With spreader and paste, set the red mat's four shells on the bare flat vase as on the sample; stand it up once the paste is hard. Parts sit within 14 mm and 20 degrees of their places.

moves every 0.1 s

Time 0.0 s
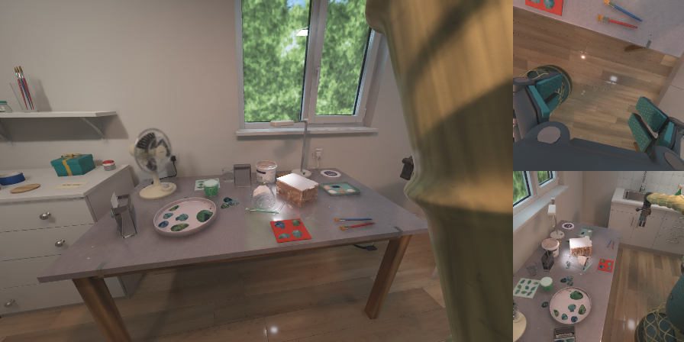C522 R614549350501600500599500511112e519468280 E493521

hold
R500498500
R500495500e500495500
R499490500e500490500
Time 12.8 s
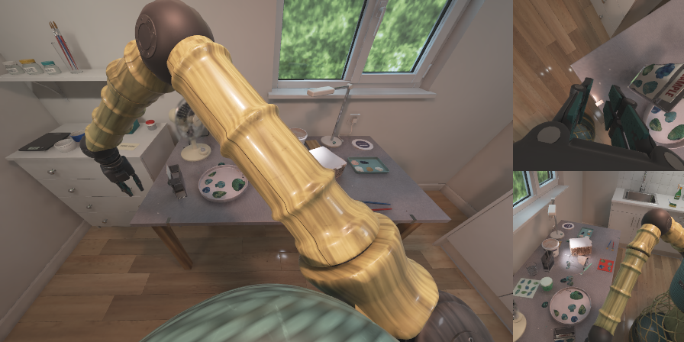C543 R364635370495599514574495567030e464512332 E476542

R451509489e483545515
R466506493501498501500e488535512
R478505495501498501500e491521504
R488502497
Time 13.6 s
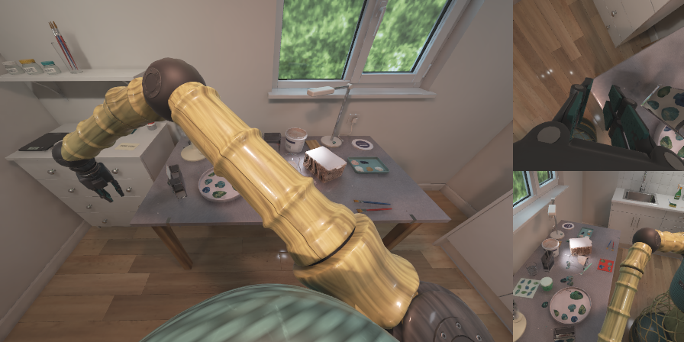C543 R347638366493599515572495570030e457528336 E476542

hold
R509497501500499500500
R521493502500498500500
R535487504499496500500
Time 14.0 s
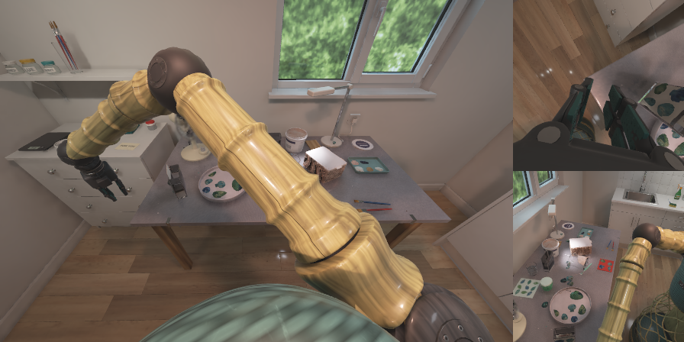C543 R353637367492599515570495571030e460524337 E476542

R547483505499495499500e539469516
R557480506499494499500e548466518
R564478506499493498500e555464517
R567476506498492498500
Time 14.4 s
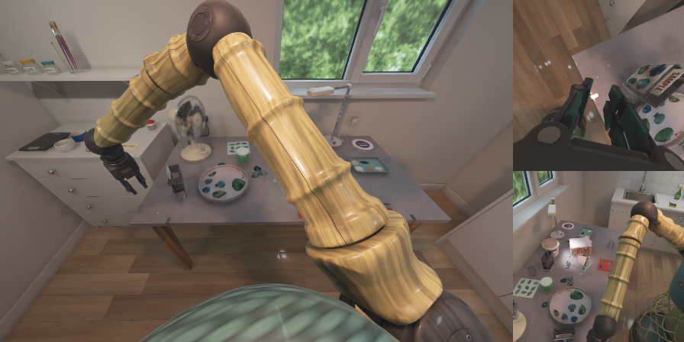C543 R378628369492599513563494578030e480510343 E476542

R567476506498492498500
R568477507498492498500e563473512
R568478508498492498500e565478511
R568479511498493498500e566482510
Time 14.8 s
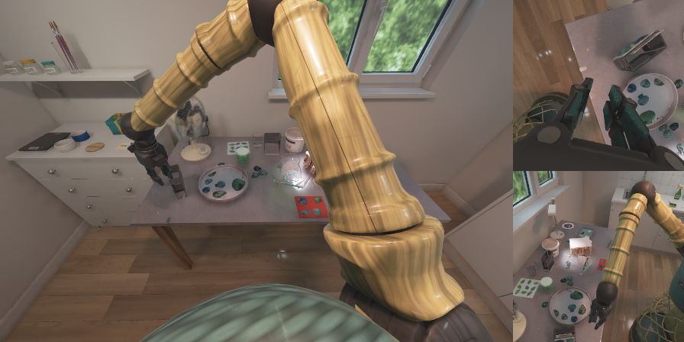C543 R403619371492599511554495584030e507497347 E476542

R568481514499493498500e567487509
R566484519499492497500e566494510
R566488525498492497500e566500510
R563492532498493498500e562505509
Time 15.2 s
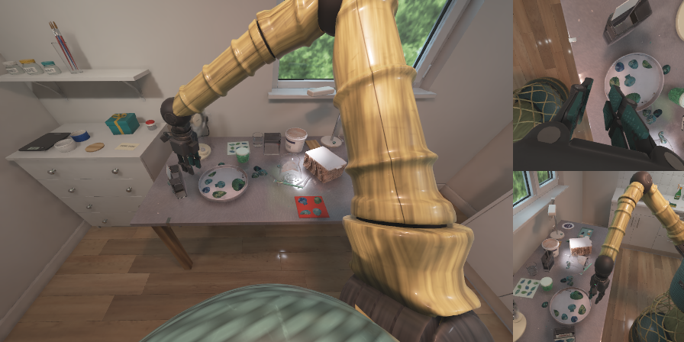C543 R435612381494599508543496590030e536493351 E476542

R562496537499493498500e559511509
R558500542499493498500e553516510
R554504547499493498500e547520511
R550508552499494498500e539523512
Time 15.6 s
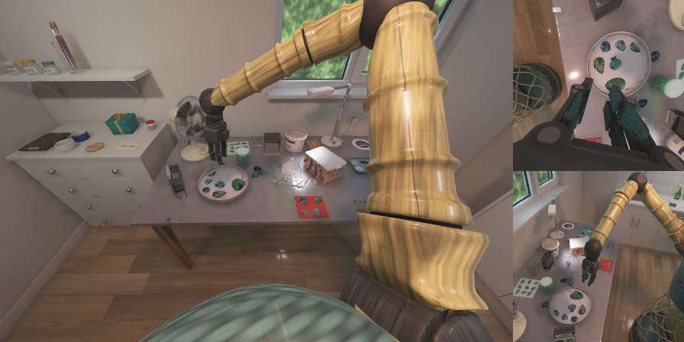C543 R456611396494600506534496594030e560499354 E476542

R547512555499494498500e532526513
R542514557500495498500e524527513
R540515558500495498500e519527513
R540515559500495498500e515528513
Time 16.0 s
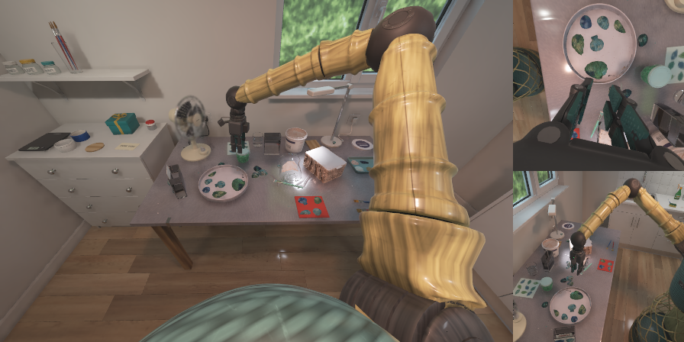C543 R475617419496600504526497596030e572511360 E476542

R539516558500495499500e512528513
R540516559500495499500e508528513
R539516559500495499500e504528513
R538516558500495499500e500529514
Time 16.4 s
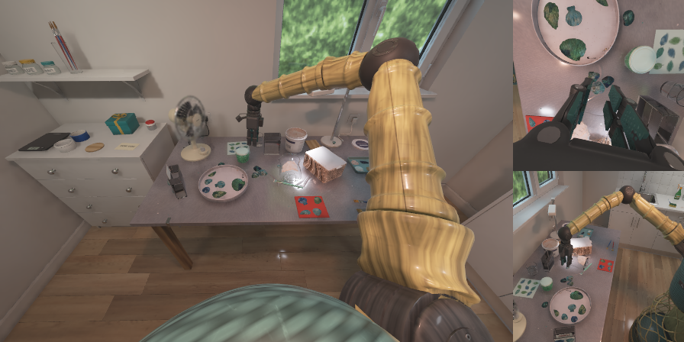C543 R494624447497600501518499598030e576523365 E476542

R538515558501495498500e497530514
R539515559501495498500e493532514
R539515559501495499500
R539515558500495499500
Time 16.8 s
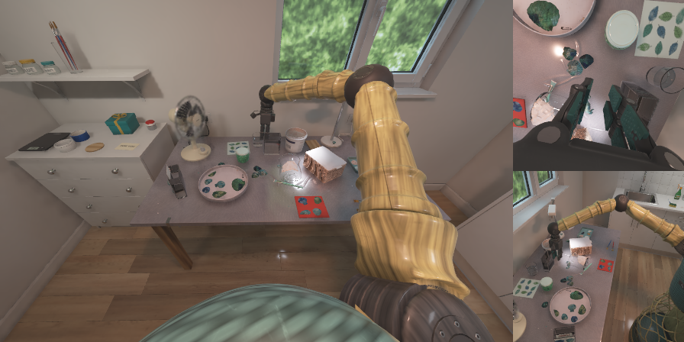C543 R511631472498600500510500599030e573537371 E476542

R537514556501495499500
R533513550501495499500
R528511542501496498500
R519508530
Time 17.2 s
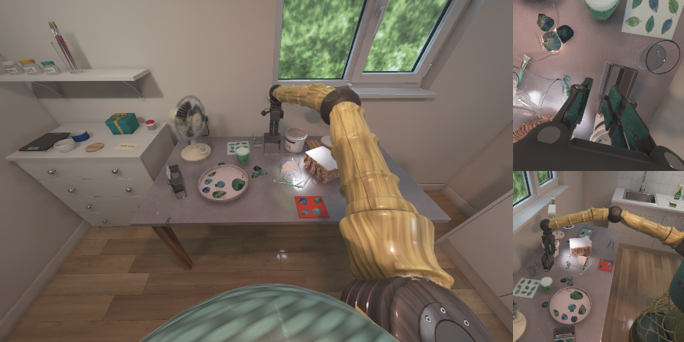C543 R525636491499600499504501600030e562554378 E476542

R512505519502499499500
R506501509
R501499503501499500500
R498499500
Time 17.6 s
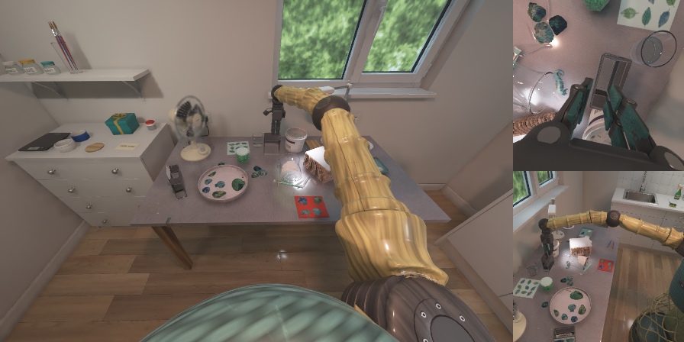C543 R527637495499600500502500600030e557560380 E476542

hold
R499500499
R496507498
R492516496500499499500
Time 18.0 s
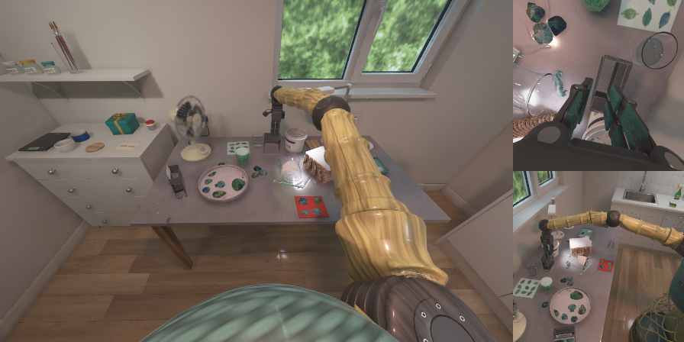C543 R526639495499600500502500600030e557560380 E476542

R489522495500498499500e500509501
R490523496500498500500
R495522497
R498520498
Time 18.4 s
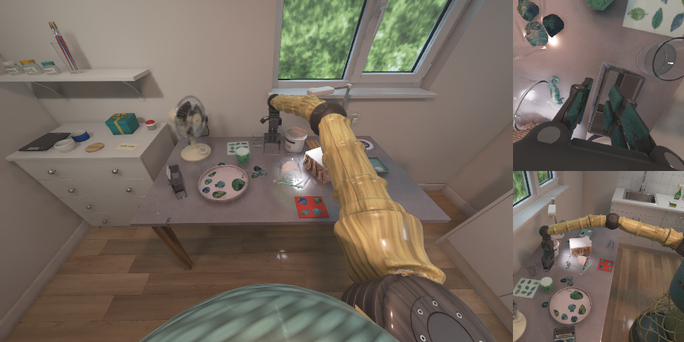C543 R523648493500600500500500600030e556565380 E476542

R499517499
R499515499
R499508500
R500502500
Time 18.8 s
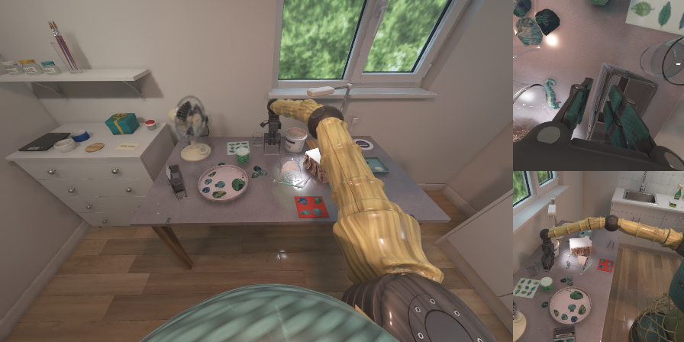C543 R523655493499600500500500600030e555568381 E476542

hold
hold
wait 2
R499499499
R499498499
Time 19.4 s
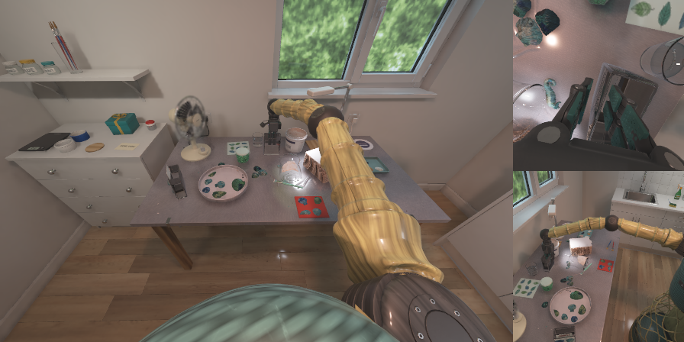C543 R523655493499600500500500600030e555568381 E476542

hold
hold
hold
R499499500500500500470
hold
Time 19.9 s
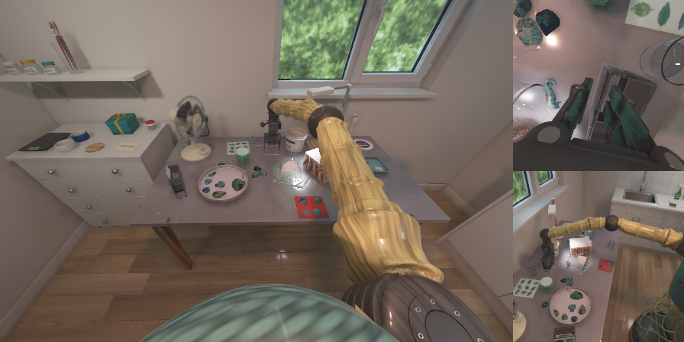C543 R523654493499600500500500600025e555568381 E476542

hold
R500500499
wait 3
R501499499
hold
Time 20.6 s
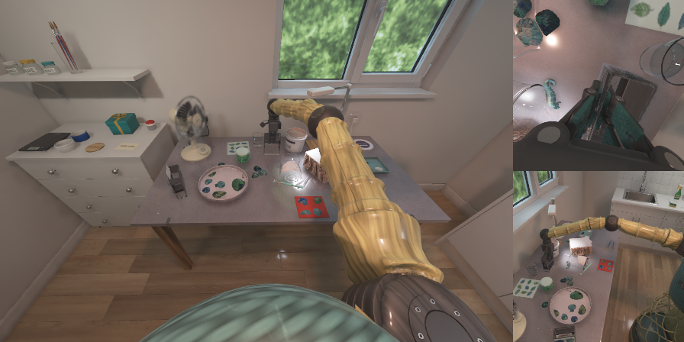C543 R523654493499600500500500600004e555568381 E476542

hold
hold
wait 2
R498499500
R497499500
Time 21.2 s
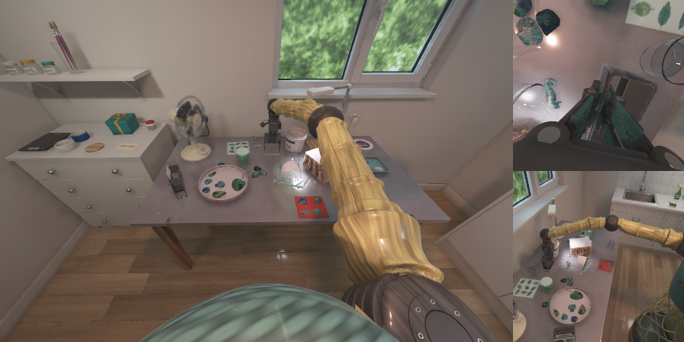C543 R523654493499600500500500600004e555568381 E476542

hold
hold
hold
R499489499
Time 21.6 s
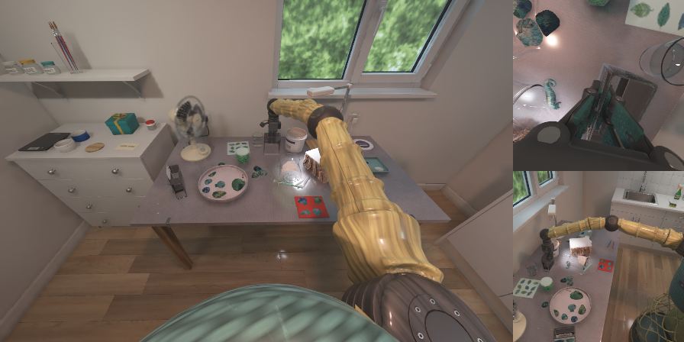C543 R523654493499600500500500600004e555568381 E476542

R499476499
R500460500
R499448499
R498445497501501500500e508472496
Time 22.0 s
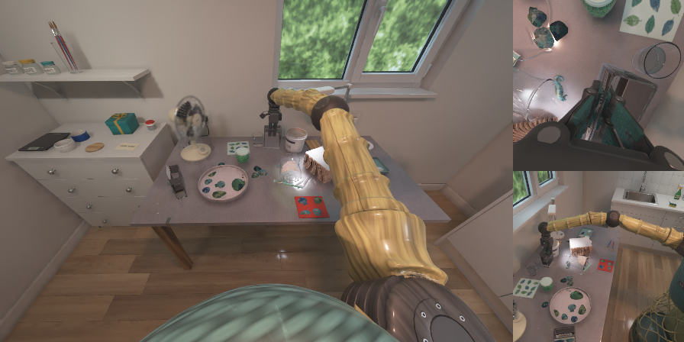C543 R523641493499600499500501600004e556560379 E476542

R496448493501504500500
R489454483500512500500
R479460472500520500500
R471470463500526500500
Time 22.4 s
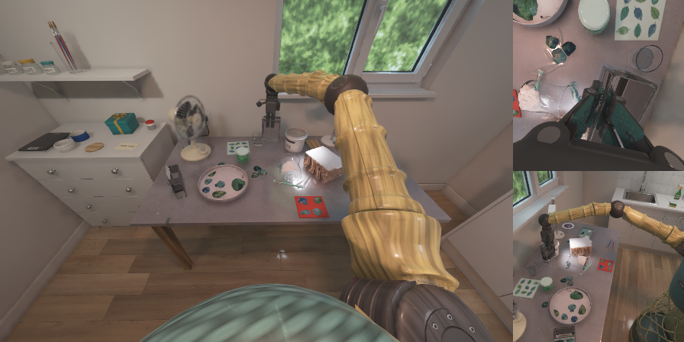C543 R518622487500600500517500598004e562544375 E476542

R470480461500528500500e517465487
R477489469499522501500e512476490
R486494480499515501500
R493497490
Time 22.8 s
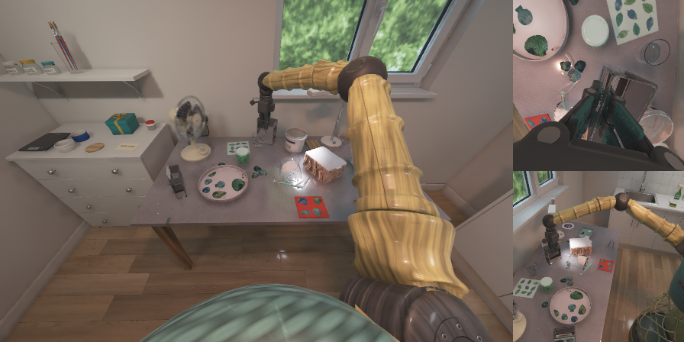C543 R509617474499600500548500588004e567533371 E476542

hold
R497497498
hold
R498498499501500499500
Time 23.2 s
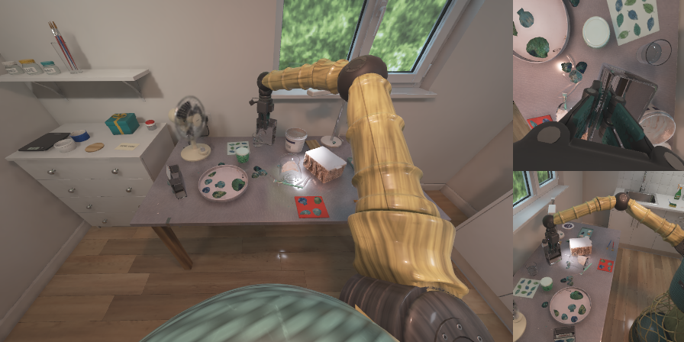C543 R508617473499600500549501587004e567532371 E476542

R499497499
R500497499 B496500501
R501497499 B484500501
B468500500
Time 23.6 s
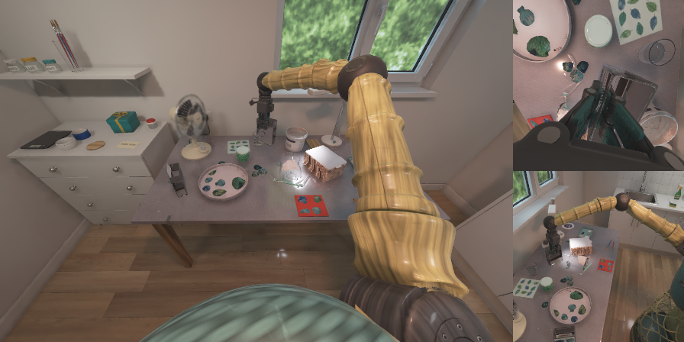C543 R508618473500600499549501587004e567532371 E476542

R501493495501501500500 B457500498
B452500498
B454500498
B464500498
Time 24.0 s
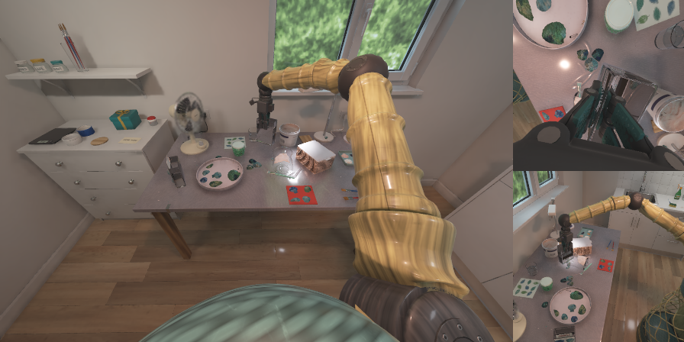C542 R508616474499600501550500586004e565532375 E476542

R497504504 B479500499
hold
hold
hold
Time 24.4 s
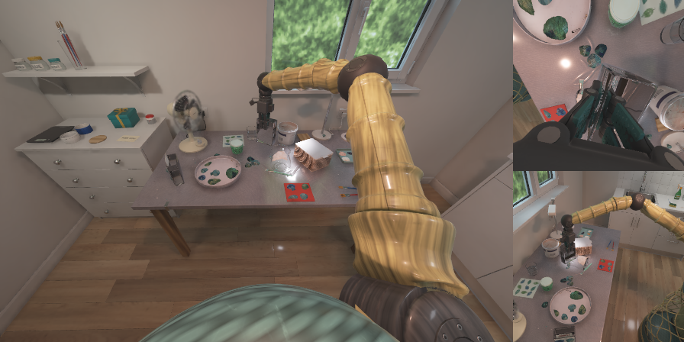C543 R508617473500600500550500587004e567532371 E476542

hold
hold
hold
hold
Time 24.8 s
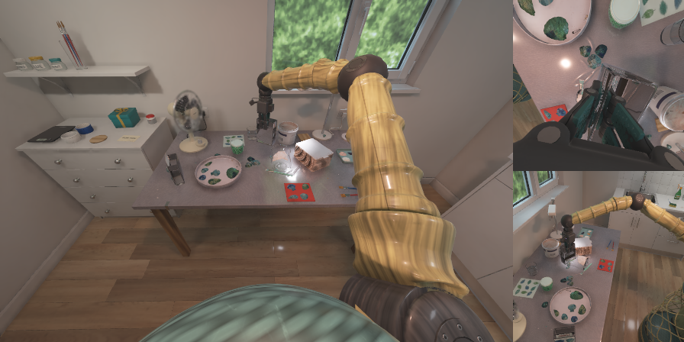C543 R508617473500600500550500587004e567532371 E476542

hold
hold
hold
Re496495499
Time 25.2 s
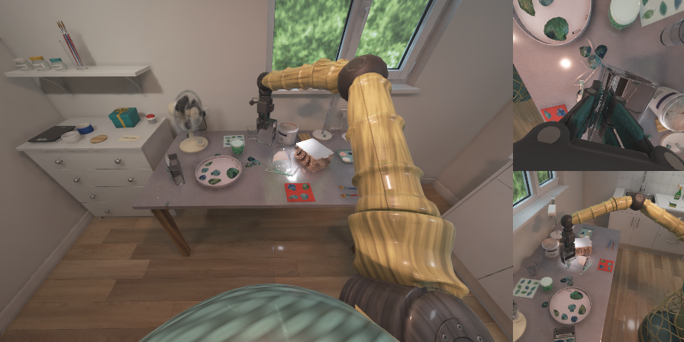C543 R508617473500600500550500587004e567532371 E476542

R499497499e489488497
Re484483496
Re482482496
Re479481495
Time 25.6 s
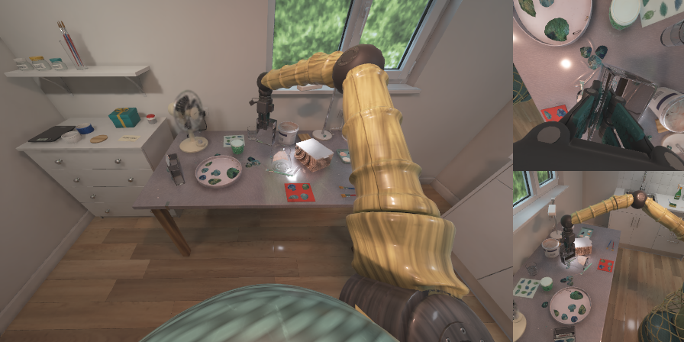C543 R508617473499600500550501587004e561527370 E476542

R500497499e478483496
R499497499e478485495
Re477486496
Re477486495
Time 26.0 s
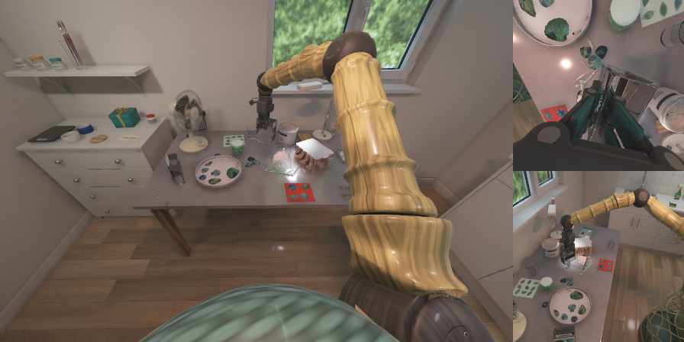C543 R508617473499600500550501586004e552520368 E476542

R498497497501503499500e480487495
R495497494501508499500e485489495
R492497490500516499500e488488494
R488496485500525499500e486485492
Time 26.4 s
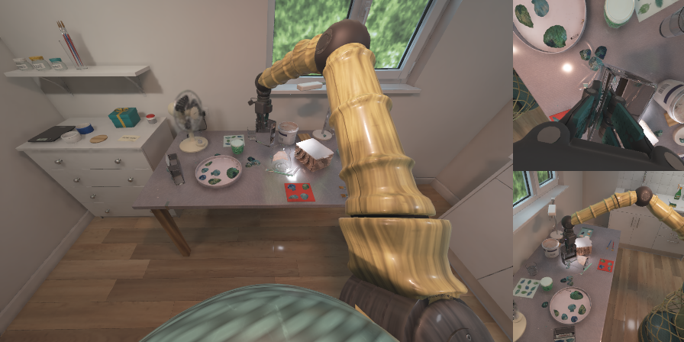C543 R506617471500600500561500579004e545516366 E476542

R483497480500532500500e482480489
R480496477500537500500
R480496476500540499500
R480497475500541499500
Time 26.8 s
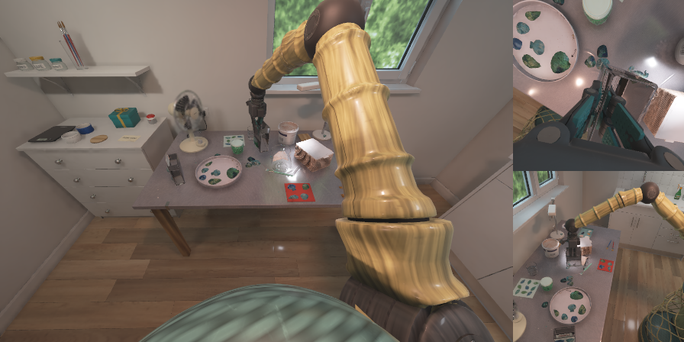C543 R499617462499600500593500537004e536507361 E476542

R481499475500541499500
R484499475500541500500
R488502474500541500500
R492504473500541501500
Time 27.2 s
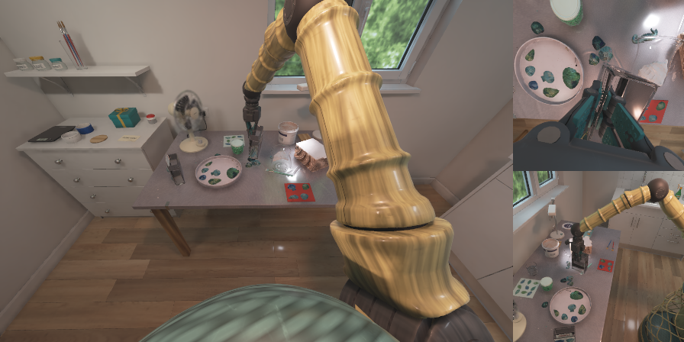C543 R492618452499600502597501476004e523498353 E476542

R495507472500541501500
R498509472501541501500
R501511471502541501500e473487480
R504512471502541501500e478489482
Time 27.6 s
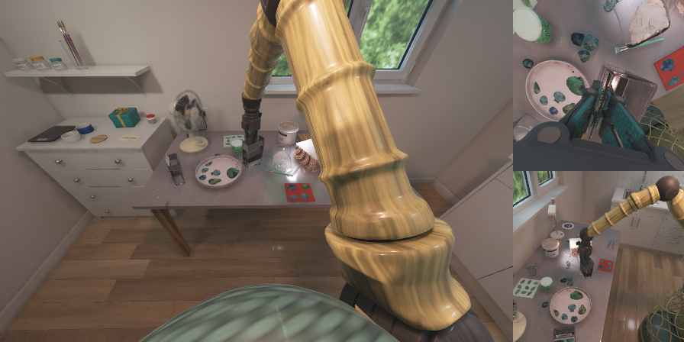C543 R491624439498600507559507419004e512492345 E476542

R506514470502540502500e476491482
R507518470504538502500
R505522471508531503500
R504528472514520503500
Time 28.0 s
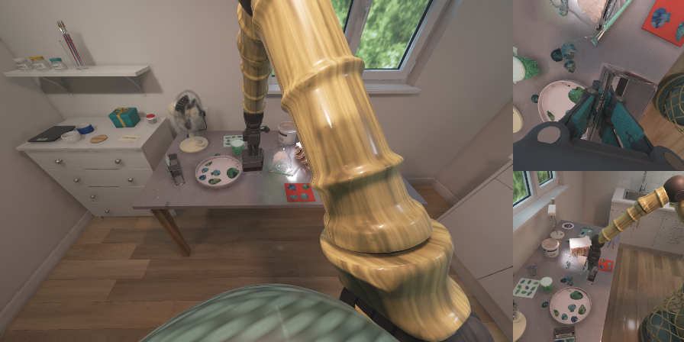C543 R494633427498598519511519402004e502488337 E476542

R504532475518510503500
R503533478520504502500
R502531479522501501500
R501525480523500501500
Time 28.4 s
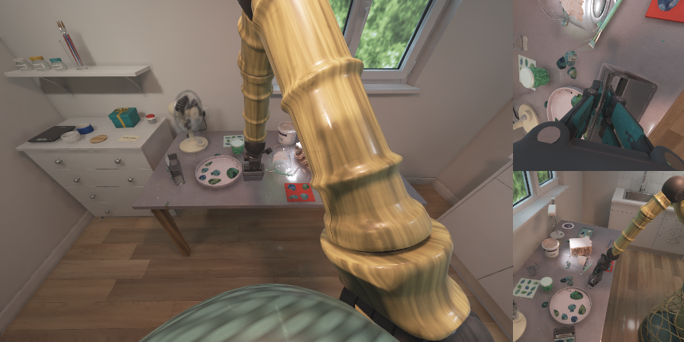C543 R495648418498587549504549413004e502488337 E476542

R500518481523499501500
R501515482523499501500e506519521
R501514483523499502500e496527522
R499515484523499502500
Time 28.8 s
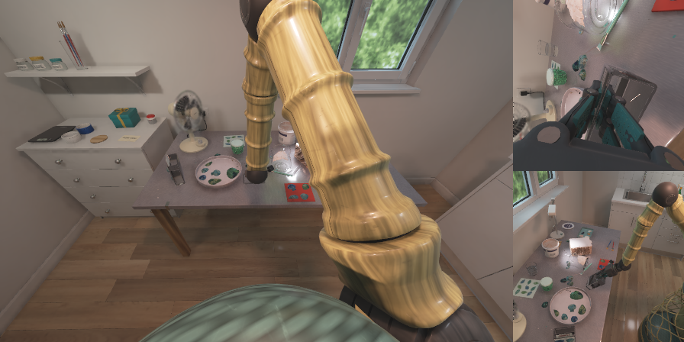C543 R495654410496566575503575434004e504496346 E476542

R500516484523500501500
R500518485523500501500
R500520488523499502500
R500521490523499502500
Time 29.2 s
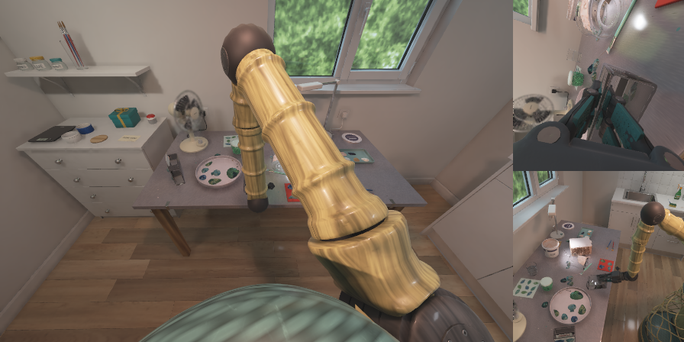C543 R495660405496541591503591459004e492517355 E476542

R501521490522500502500e471568518
R500520491520500501500
R499518492517500501500
R500515494512499501500
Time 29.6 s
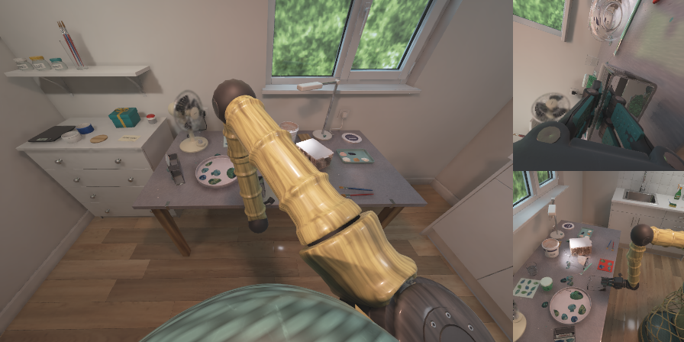C543 R495669401495510599501599490004e482543361 E476542

R501512496508499501500
R500507498504500501500
hold
hold
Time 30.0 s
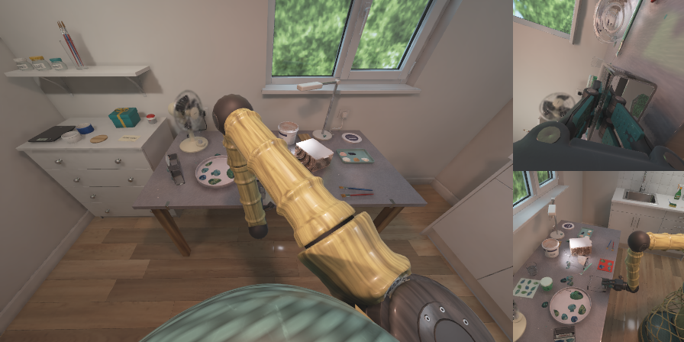C543 R495671400495503600501600497004e480553363 E476542

hold
R500499500501500500500
hold
hold
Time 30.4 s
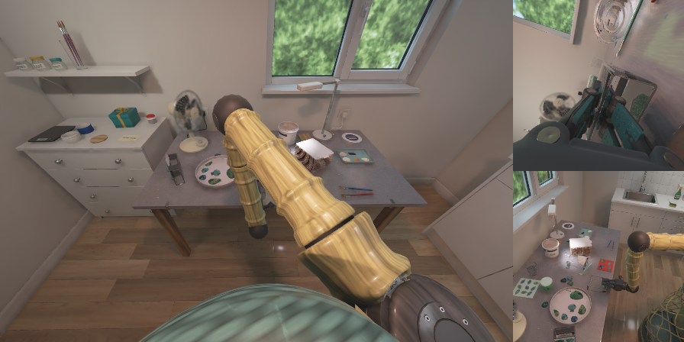C543 R495671400495503600501600497004e480553363 E476542

hold
hold
R500500499500500500524
hold
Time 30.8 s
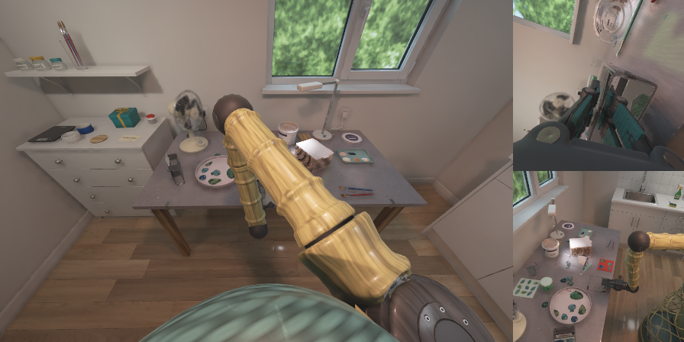C543 R495671400495503600501600497017e480553363 E476542

hold
hold
hold
hold
R500501499499500500500
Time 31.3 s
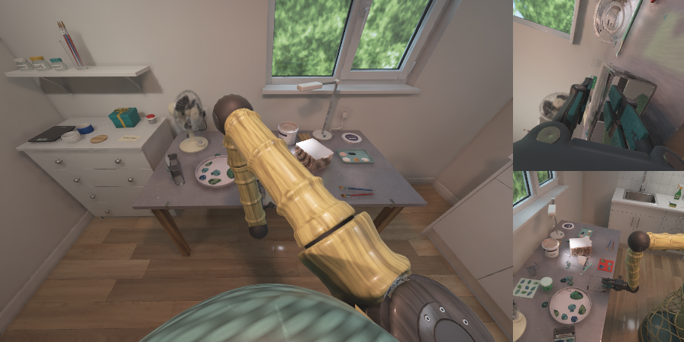C543 R495671400495503600501600497030e480553363 E476542

R500503495498500500500
R501504488498500500500
R502503478
R502499474497500500500
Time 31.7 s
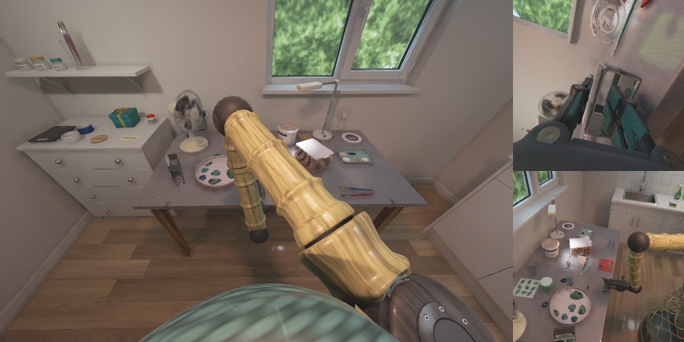C543 R496673393495506600501600494030e480554363 E476542

R501494478492500500500
R500489485485500499500e505461492
R500484493478500499500e515436488
R500481498474500499500e527421485
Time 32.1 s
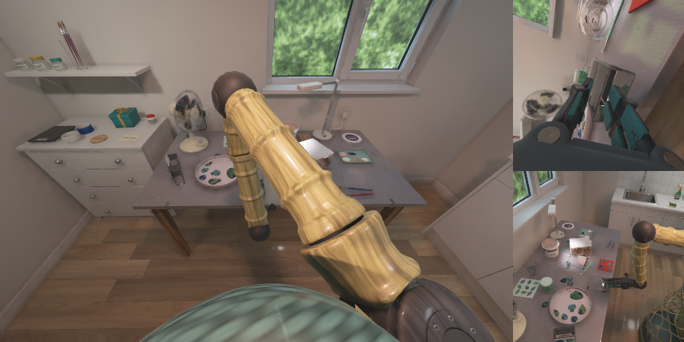C543 R496669388495525597501597475030e483538360 E476542

R499480500472500498500e537417481
R499480500471499498500e542418477
R502480501471497497500
R509481503471492494500e556432475
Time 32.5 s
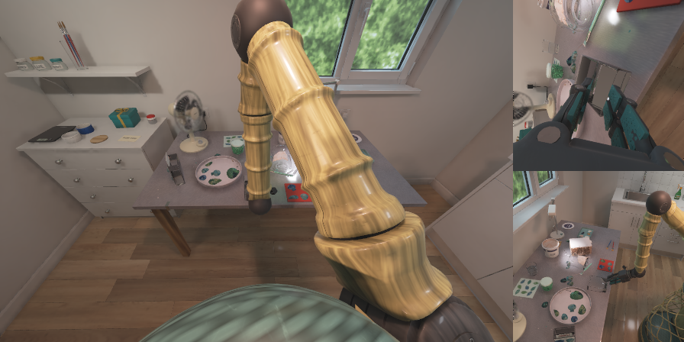C543 R497661388495561579505579439030e499506351 E476542

R516483505471488492500e570444481
R523485509473484491500e577457487
R526488512474480490500e561469487
R528489512474477490500e532478485
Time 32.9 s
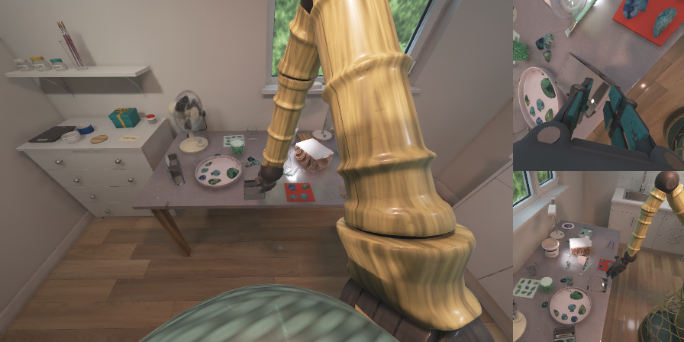C543 R505655391492588548530548417030e526487344 E476542

R528488513475476490500
R531489514476476488500
R540497519478471488500
R547506525482465489500
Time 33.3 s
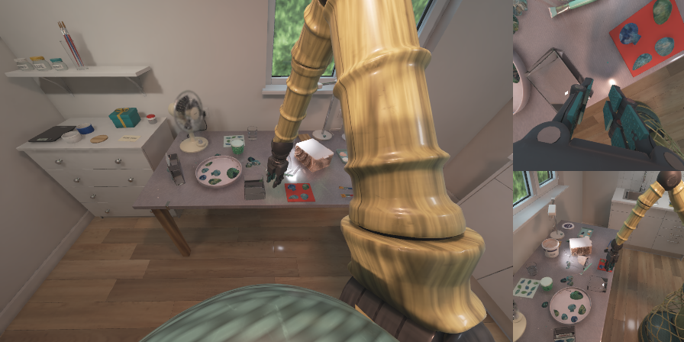C543 R522652398496600508571508430030e532485343 E476542

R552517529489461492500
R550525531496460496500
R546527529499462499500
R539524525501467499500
